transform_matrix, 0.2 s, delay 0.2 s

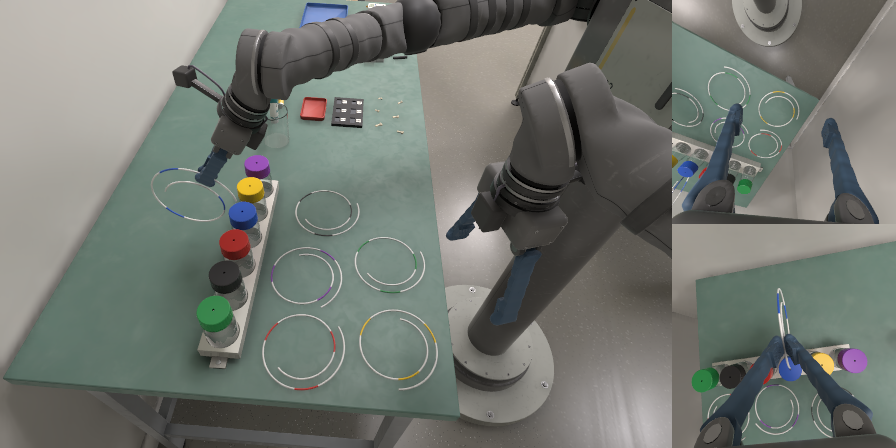R 808 -97 999, 49 -16 -86, -30 -95 0, 2. L 446 208 1030, 0 0 -100, 0 100 0, 124. Camera 727 450 1490, -18 -61 -77, -97 24 3
right matrix: 0.819 -0.304 0.487 0.808 -0.259 -0.953 -0.160 -0.097 0.513 0.005 -0.859 0.999; gripper: 0.002
left matrix: -1.000 -0.001 0.001 0.446 -0.001 1.000 0.000 0.208 -0.001 0.000 -1.000 1.030; gripper: 0.124

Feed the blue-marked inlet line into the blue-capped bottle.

right matrix: 0.816 -0.305 0.491 0.808 -0.260 -0.952 -0.159 -0.097 0.516 0.002 -0.857 0.988; gripper: 0.000
left matrix: -1.000 -0.001 0.001 0.446 -0.001 1.000 -0.001 0.208 -0.001 -0.001 -1.000 1.030
